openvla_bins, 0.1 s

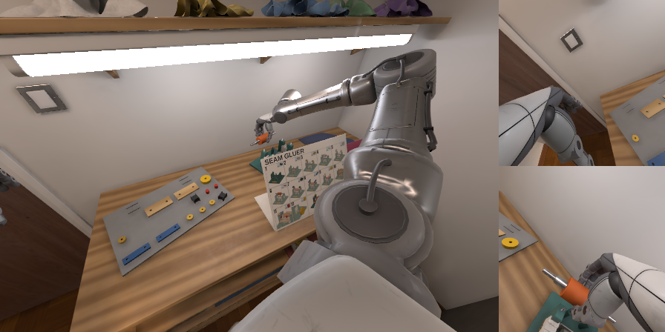R 70 -139 854, -1 75 66, -69 -48 54, 33, tips 14 25 134, 25 74 135, 7 75 135, -11 75 132. L -513 71 361, 0 75 66, 70 47 -54, 104, tips 9 10 133, 25 -112 135, 6 -113 135, -11 -113 131. Base. Head -44 41. Camera 653, 0 -75 -66

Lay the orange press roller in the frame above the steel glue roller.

144 131 136 128 128 128 46 128 128 128 128 128 128 128 128 128 128 128 128 128 128 128 128 128 128 255 128 128 128 128 128 128 128 128 128 128 128 128 128 128 128 128 128
